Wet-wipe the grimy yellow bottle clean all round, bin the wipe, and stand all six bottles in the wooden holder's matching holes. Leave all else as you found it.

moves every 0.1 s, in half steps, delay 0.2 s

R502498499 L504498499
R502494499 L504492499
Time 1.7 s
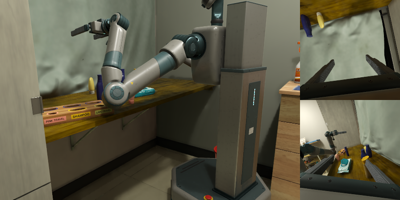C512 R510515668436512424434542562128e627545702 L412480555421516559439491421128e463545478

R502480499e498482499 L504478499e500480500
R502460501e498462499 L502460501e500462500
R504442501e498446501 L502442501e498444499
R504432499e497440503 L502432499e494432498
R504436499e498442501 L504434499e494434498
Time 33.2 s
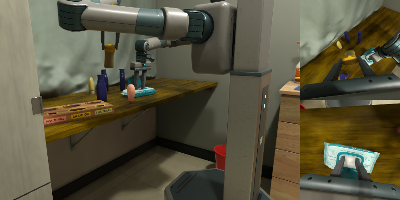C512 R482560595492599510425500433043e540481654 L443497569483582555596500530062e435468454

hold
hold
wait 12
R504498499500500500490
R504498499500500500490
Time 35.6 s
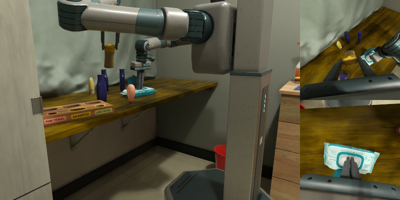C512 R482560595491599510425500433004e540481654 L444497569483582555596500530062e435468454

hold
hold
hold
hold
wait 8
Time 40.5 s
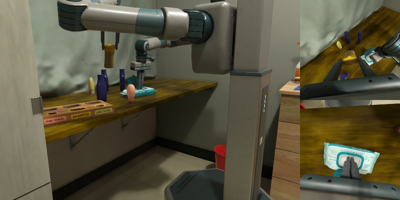C512 R482560595491599510425500433004e540481654 L443497569483582555596500530062e435468454

hold
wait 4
R504498501
R504498501500500500490
R504498501500500500490
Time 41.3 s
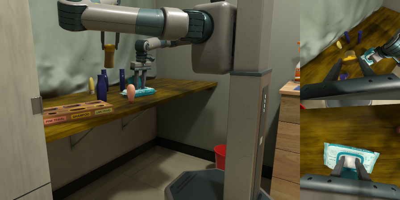C512 R482560595492599510425500433042e540481654 L443497569483582555596500530062e435468454

R502498501500500500490
R502498501502500501490
R502498501502500501490
R502498501500500500490
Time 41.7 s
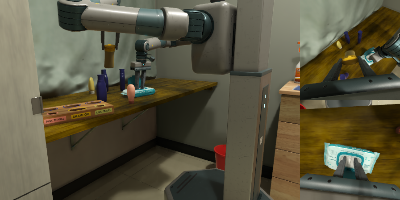C512 R482560595492599510425500433022e540481654 L443497569483582555596500530062e435468454

R502498501499500502490
R502498501499500502494
R502498501500500500495
R502498499500500500500
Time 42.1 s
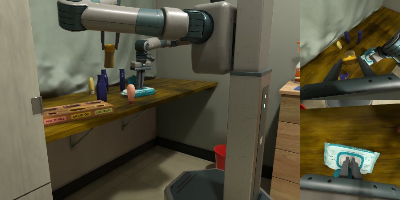C512 R482560595491599510425500433004e540481654 L443497569483582555596500530062e435468454

hold
hold
hold
hold
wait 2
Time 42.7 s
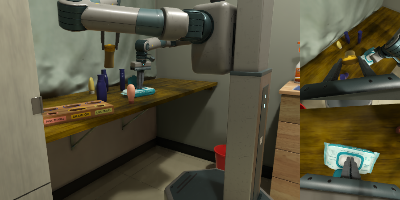C512 R482560595491599510425500433004e540481654 L443497569483582555596500529062e435468454

hold
hold
hold
hold
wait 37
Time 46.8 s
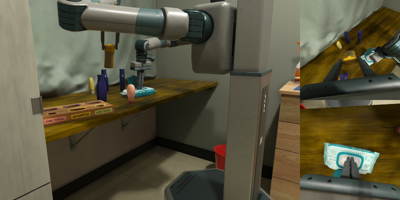C512 R482560595491599510425500433004e540481654 L443497569483582555596500530062e435468454

R504496501
R504492501
R502484501
R502480501
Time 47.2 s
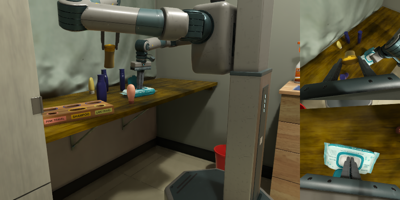C512 R482560595491599510425500433004e540481654 L443497569483582555596500530062e435468454

R502480501
R502484501
R502488501
hold
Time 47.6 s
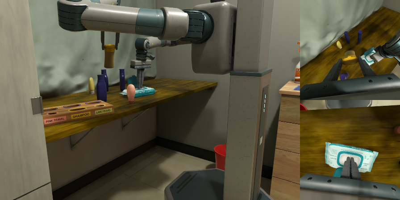C512 R482557595491599510425500433004e540480654 L443497569483582555596500529062e435468454

hold
hold
hold
hold
